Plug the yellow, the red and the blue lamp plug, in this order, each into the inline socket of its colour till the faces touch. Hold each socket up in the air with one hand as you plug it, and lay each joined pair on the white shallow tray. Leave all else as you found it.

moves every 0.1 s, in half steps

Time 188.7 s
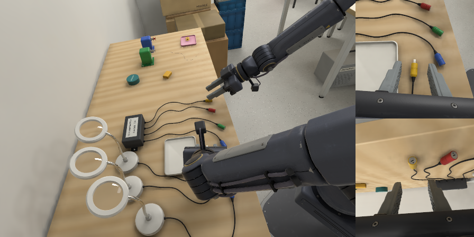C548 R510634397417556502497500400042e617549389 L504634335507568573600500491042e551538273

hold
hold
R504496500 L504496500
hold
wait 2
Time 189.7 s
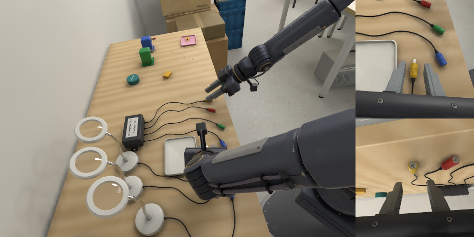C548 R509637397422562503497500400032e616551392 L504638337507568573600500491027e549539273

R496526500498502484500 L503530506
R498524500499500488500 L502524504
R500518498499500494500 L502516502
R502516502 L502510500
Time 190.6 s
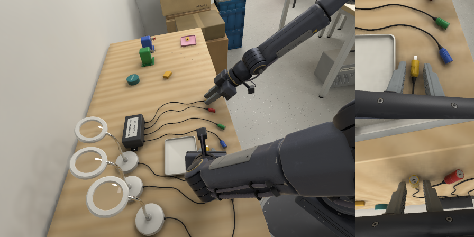C548 R508643397427568503496500400027e614555396 L504643337507568573600500490027e544542271

L502498500500500500500
hold
hold
hold
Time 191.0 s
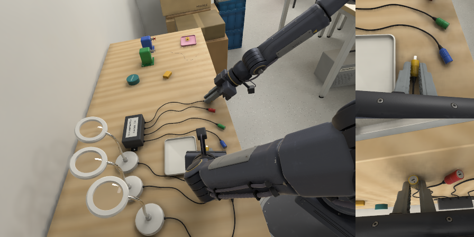C548 R508643397427568503496501400013e613555395 L504643337507568573600500490012e544542271

hold
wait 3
R502486498498500500500 L502486500500498498500
R500474496496500500500 L502476502501496494500
R497466492488506501500 L504472502502492486500
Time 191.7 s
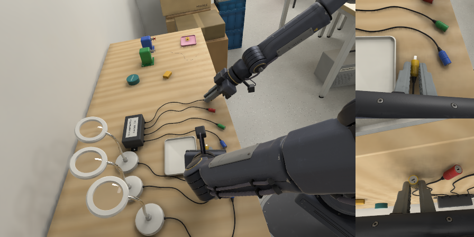C548 R508640397427568502496499400012e615555397 L504641337507568573600498492012e546541272

R494466487478512505500 L502476502503486477500
R492470483472516505500 L502478502505482471500
R492478483470516506500 L502482504506482469500
R490482483470516506500 L502484504506482467500
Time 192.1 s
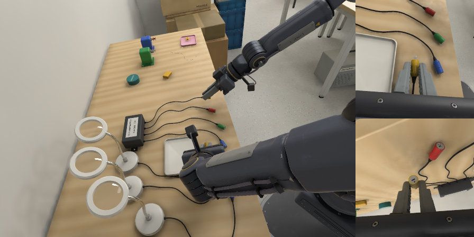C548 R506635394425566498486481403012e617555400 L504636338512564576598479503012e546541272

R490486481470516506500 L502484504504480467500
R487486479468516506500 L502482504504480469500
R487488479468516506500e495512513 L502482504504482469500
R487490479470516504500e495512511 L502482504504482469500
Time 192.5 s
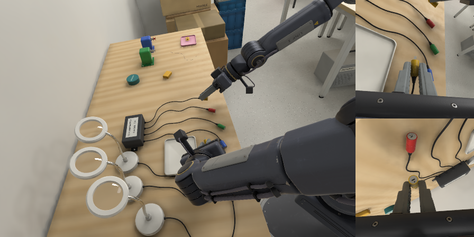C548 R503632390422562492476459412012e617556401 L504633339515558580589457515012e545541272

R487492479470518504500e493510505 L500482504504480469500
R487492479468518506500 L500482504504480469500
R489492479470516506500 L501484506504482469500
R489494477470516506500 L501484506504482469500e495506493
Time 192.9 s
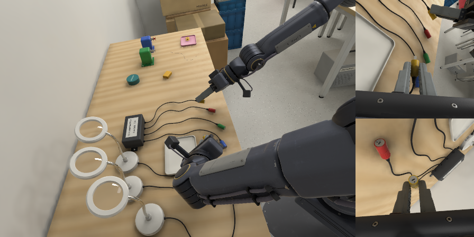C548 R500631385419558489467440427012e615558401 L504630340516552584573437525012e544542272

R487496477470516506500 L499484506506480469500
R487496479468516506500 L499484506506480467500
R486496482470516506500 L499484508504482467500
R487496479470516506500 L499484508504482469500
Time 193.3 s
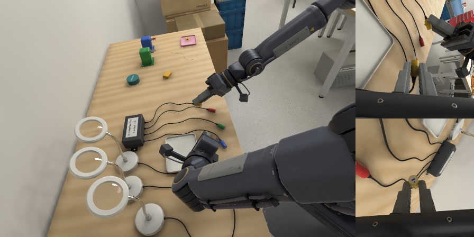C548 R497630381416552486462425446012e612559399 L503627341516545588552421531012e544543271

R487496479470518506500e483498476 L499484508504480469500
R488498481470518506500e482496470 L499486508504480469500
R487496479468516506500e480496466 L497486508504480469500
R487496479470516504500 L495486509504482469500
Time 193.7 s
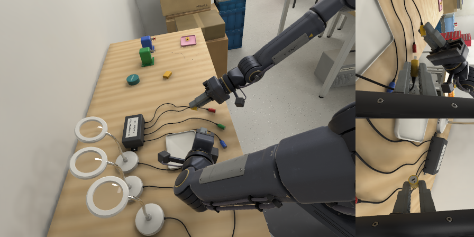C548 R494630377412546486460414469012e609558394 L502624343512539591528410534012e544543271

R487496479470516504500 L495486509504482469500
R487498479470518506500e480498464 L495488509504480469500
R490498481468518506500e481498458 L497488510504480469500
R489496479470516506500e481498456 L497488510504480469500
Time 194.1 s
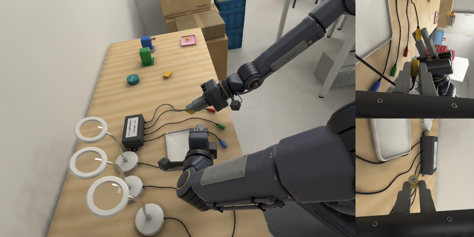C548 R491630372409540488460408495012e605557386 L500622345507533594502406533012e543542271

R489496479470516506500e481500458 L495488511504480467500
R490494481470518506500e483500456 L493490511504482469500
R490496481468518504500e483502456 L493492511504482469500
R490496481470516506500e485502456 L493492511506480469500
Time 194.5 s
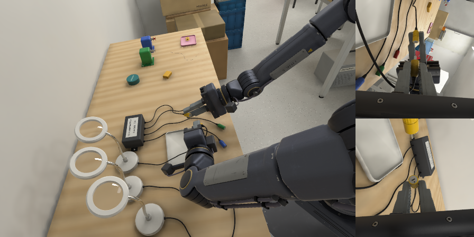C548 R488630368407535491464409520012e602557377 L498620347502529596475407529012e544542272

R491496479470516506500e484502452 L493492511504480469500
R493496477470516504500e483502428 L491494511504482469500
R493492475474516503500e486500401 L489496511505482471500
R497490472484510504500e492502404 L489500511504488479500
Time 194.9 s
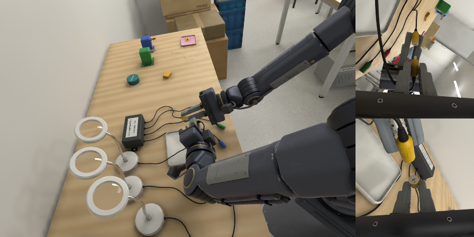C548 R486629363405531494470415543012e599557362 L496619350494526596451415520012e543542272

R503488477490506503500e499500428 L491502511501492490500
R505490487e501500460 L495502509500496496500
hold
hold
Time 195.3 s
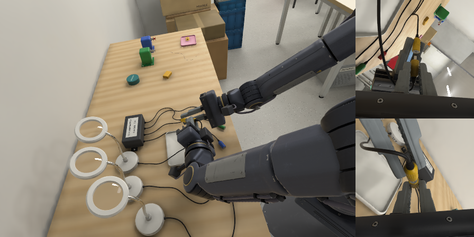C548 R486627360405529495472416547012e599557353 L494620352492526596446418518012e542543272

hold
hold
hold
hold
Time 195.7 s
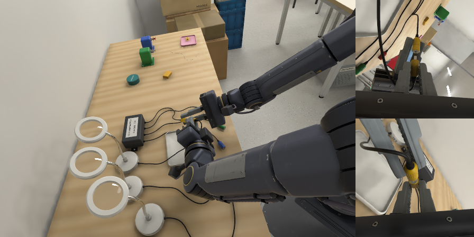C548 R486627360405529495472416547012e599557353 L494620351492526596447417518012e542543272

hold
hold
hold
hold
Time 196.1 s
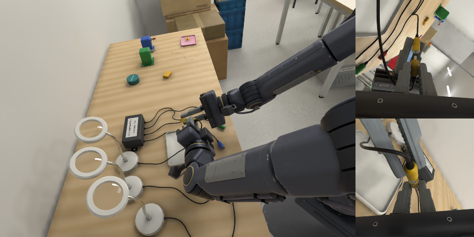C548 R486627360405529495472416547012e599557353 L494620351492526596447417518012e542543272

hold
hold
hold
hold
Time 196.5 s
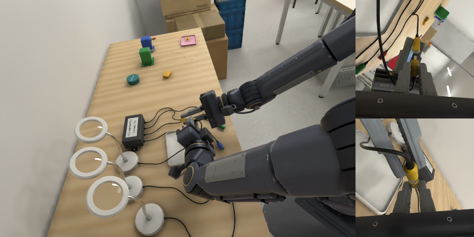C548 R486627360405529495472416547012e599557353 L494620351492526596447417518012e542543272

hold
hold
hold
hold
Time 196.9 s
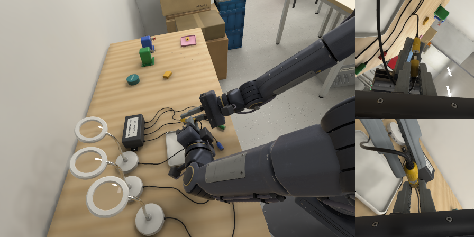C548 R486627360405529495472416547012e599557353 L494620351492526596447417518012e542543272

hold
hold
hold
hold
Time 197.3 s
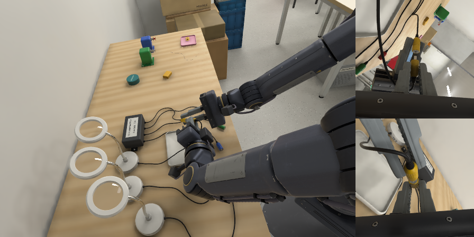C548 R486627360405529495472416547012e599557353 L494620351492526596447417518012e542543272

hold
hold
hold
hold
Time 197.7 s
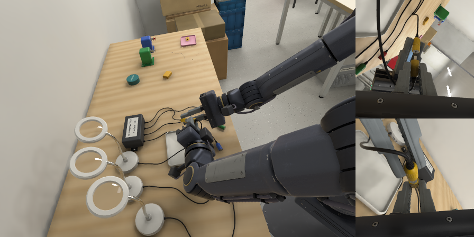C548 R486627360405529495472416547012e599557353 L494620351492526596447417518012e542543272

hold
hold
hold
hold
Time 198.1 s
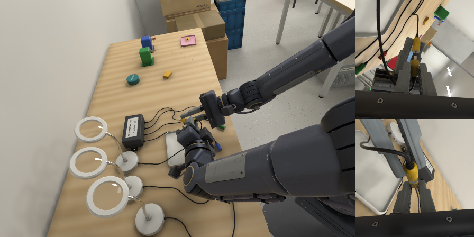C548 R486627360405529495472416547012e599557353 L494620351492526596447417518012e542543272

hold
hold
hold
hold
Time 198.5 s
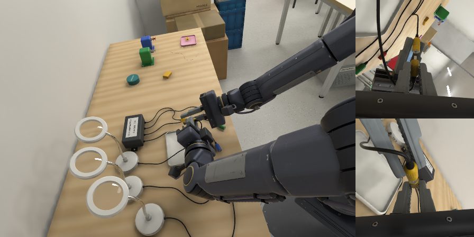C548 R486627360405529495472416547012e599557353 L494620351492526596447417518012e542543272

hold
hold
hold
hold
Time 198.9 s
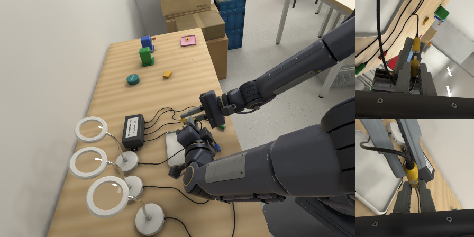C548 R486627360405529495472416547012e599557353 L494620351492526596447417518012e542543272

hold
hold
hold
hold
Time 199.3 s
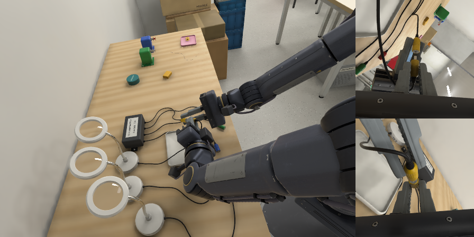C548 R486627360405529495472416547012e599557353 L494620351492526596447417518012e542543272

hold
hold
hold
hold
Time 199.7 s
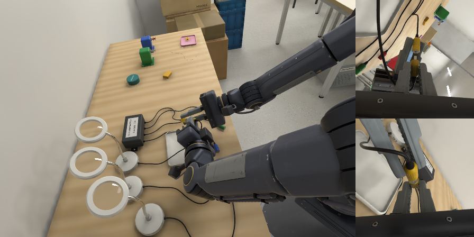C548 R486627360405529495472416547012e599557353 L494620351492526596447417518012e542543272

hold
hold
hold
hold
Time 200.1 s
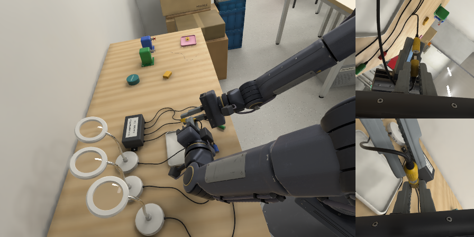C548 R486627360405529495472416547012e599557353 L494620351492526596447417518012e542543272

hold
hold
hold
hold
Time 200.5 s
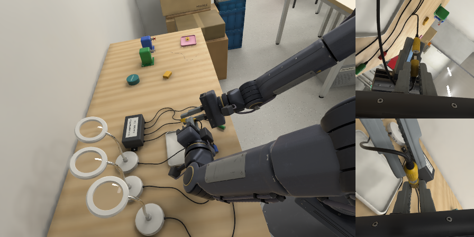C548 R486627360405529495472416547012e599557353 L494620351492526596447417518012e542543272

hold
hold
hold
hold
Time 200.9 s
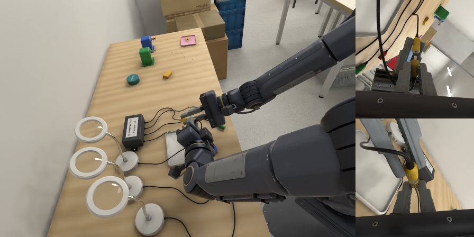C548 R486627360405529495472416547012e599557353 L494620351492526596447417518012e542543272

hold
hold
hold
hold
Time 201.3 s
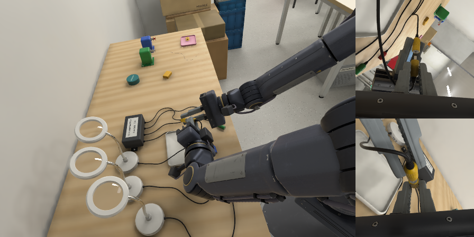C548 R486627360405529495472416547012e599557353 L494620351492526596447417518012e542543272

hold
hold
hold
hold
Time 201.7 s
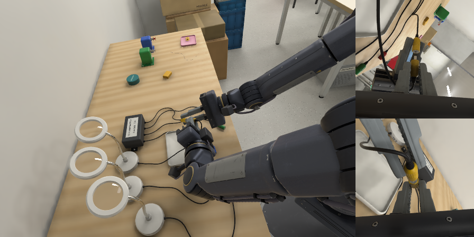C548 R486627360405529495472416547012e599557353 L494620351492526596447417518012e542543272

hold
hold
hold
hold
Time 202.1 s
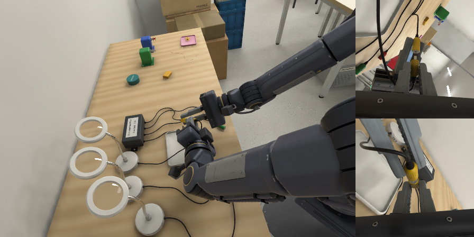C548 R486627360405529495472416547012e599557353 L494620351492526596447417518012e542543272

hold
hold
hold
L498500500498502502500
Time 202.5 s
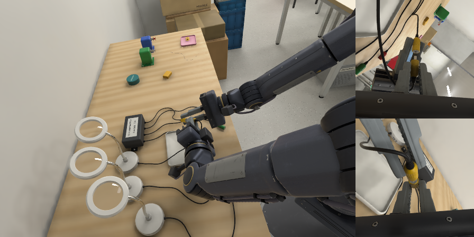C548 R486627360405529495472416547012e599557353 L494620351492526596447417518012e542543272

L496502500497506504500
L496502502
L498500504
L498500504
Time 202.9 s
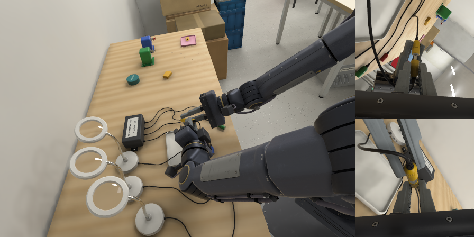C548 R486627360405529495472416547012e599557353 L493621352495527596449417521012e541544272

L498500504500500502500
R504496498 L497502504
R505496495 L497502504500498500500
R505496493500498502500
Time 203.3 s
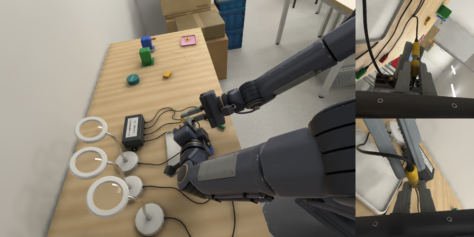C548 R486628361405530496472416547012e599557352 L493621353495527596449417521012e540545272

R505494493
L498500502
hold
L498500502498498502500
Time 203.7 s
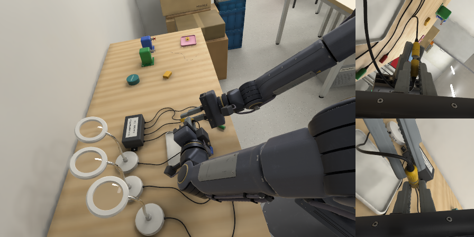C548 R486628361404529496472416547012e599557353 L492621353495527596449417521012e539545272

L498500502495502505500
L498500502491504509500
hold
L498500500497500504500
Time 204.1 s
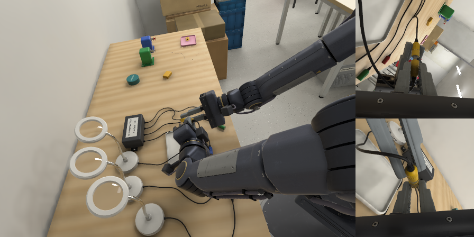C548 R486628361404529496472416547012e599558352 L492621353496530595452416525012e540544273

hold
hold
L498500502504494498500
L498500502507490493500
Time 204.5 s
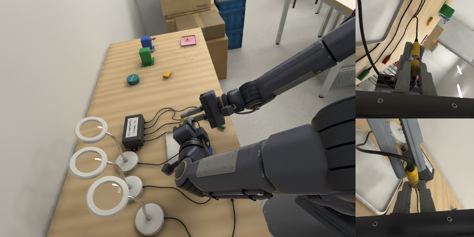C548 R486628361404529496472416547012e599557353 L492621353496530595452416524012e540544273

L498500502509490491500
L498500500509490491500
hold
hold
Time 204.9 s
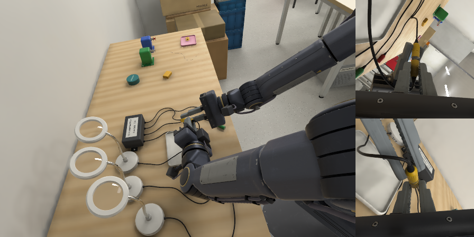C548 R486627360404529496472416547012e599557353 L492622353492524597446418516012e539545272

hold
R505494493 L497502504502496500500
R507492491 L493504507502494498500
R507492489500496502500 L491504507
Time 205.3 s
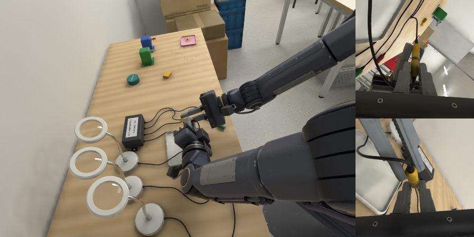C548 R486627360405530496472416547012e599557352 L492622353492523597445418515012e538546272

R508490487 L491504507
L491506507
R508490487498496502500
L493502505
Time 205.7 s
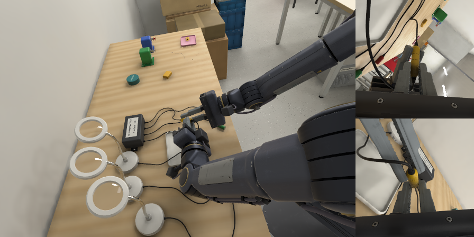C548 R486627360405530496472416547012e599557352 L491622354492523597444418515012e537546272

R508490487 L495502505
R507492491 L496500502
R505496495500498502500 L500498500500498502500
R504498500500500500500 L502498500
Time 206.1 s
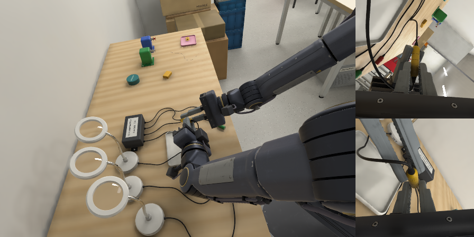C548 R486627360404529495472416547012e599557353 L491622354491523597445418515012e537546272

R502502504 L504496500502500500500
L504496500
hold
hold
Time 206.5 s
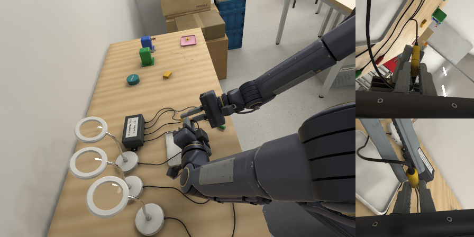C548 R486627360404529495472416547012e599557353 L491622354491523597444418514012e537546272

hold
hold
hold
hold
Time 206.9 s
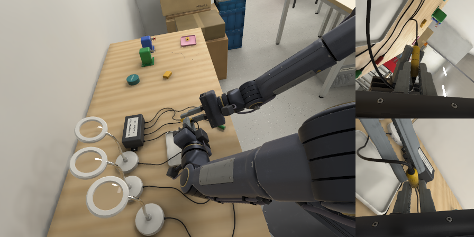C548 R486627360404529495472416547012e599557353 L491622354491523597444418514012e537546272

hold
hold
hold
hold
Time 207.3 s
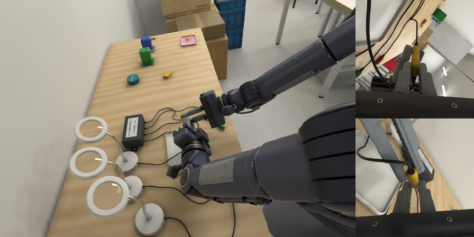C548 R486627360404529495472416547012e599557353 L491622354491523597444418514012e537546272

hold
hold
hold
hold
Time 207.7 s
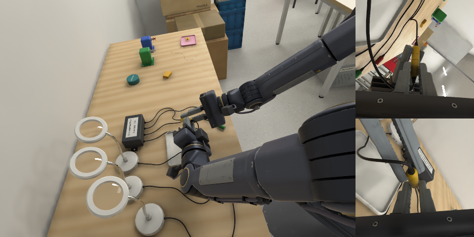C548 R486627360404529495472416547012e599557353 L491622354491523597444418514012e537546272

hold
hold
hold
hold
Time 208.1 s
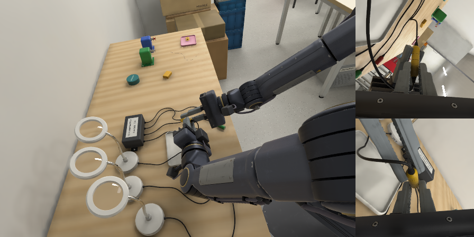C548 R486627360404529495472416547012e599557353 L491622354491523597444418514012e537546272

hold
hold
hold
hold
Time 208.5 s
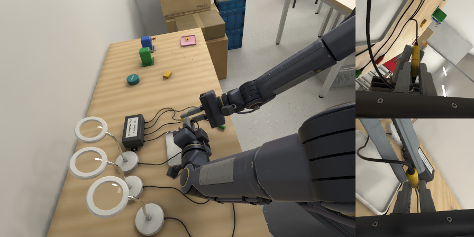C548 R486627360404529495472416547012e599557353 L491622354491523597444418514012e537546272

hold
hold
R502502504500502498520
hold
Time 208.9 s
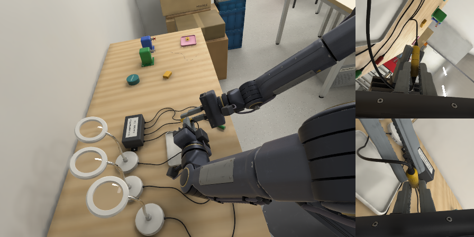C548 R486627360405529495472416547012e599557353 L491622354491523597444418514012e537546272

hold
hold
hold
hold
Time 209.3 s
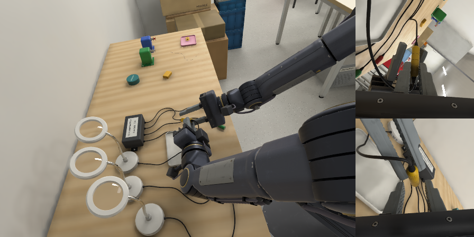C548 R486628361405530496472417547032e599557353 L492622353491523597444418514012e537546272

L504498500
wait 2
R505500505
R506502515 L502498498
R510502529 L498500496498504504500
